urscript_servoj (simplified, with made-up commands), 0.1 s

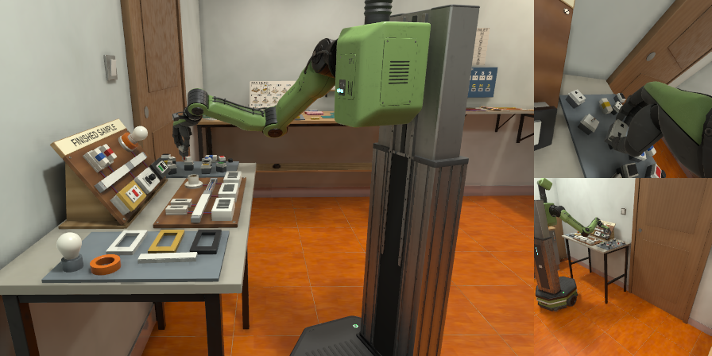R joints 15 48 100 -101 64, 465 -547 916, -4 -23 -97, 29 -93 21, 26, tips 15 27 124, 24 68 125, 7 68 125, -10 43 56. Torso joints 669. Base. Camera 661 857 1200, -33 -90 -28, -94 35 -1
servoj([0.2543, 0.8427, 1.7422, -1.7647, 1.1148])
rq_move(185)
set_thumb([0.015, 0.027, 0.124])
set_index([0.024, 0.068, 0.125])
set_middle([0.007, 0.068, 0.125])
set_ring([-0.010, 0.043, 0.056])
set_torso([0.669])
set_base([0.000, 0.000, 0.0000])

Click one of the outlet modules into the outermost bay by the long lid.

servoj([0.2594, 0.8356, 1.7423, -1.7654, 1.0997])
rq_move(226)
set_thumb([0.018, 0.053, 0.115])
set_index([0.022, 0.055, 0.121])
set_middle([0.006, 0.056, 0.120])
set_ring([-0.010, 0.042, 0.056])
set_base([0.000, 0.000, 0.0003])
